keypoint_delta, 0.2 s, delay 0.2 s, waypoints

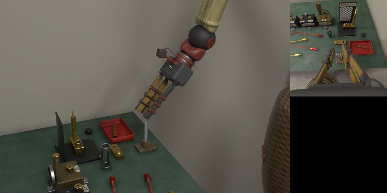R 13 514 1022, -59 77 -26, -39 1 92, 28. Camera 654, 1 42 91, 100 -1 0

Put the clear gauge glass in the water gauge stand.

R503512502500501500500501500
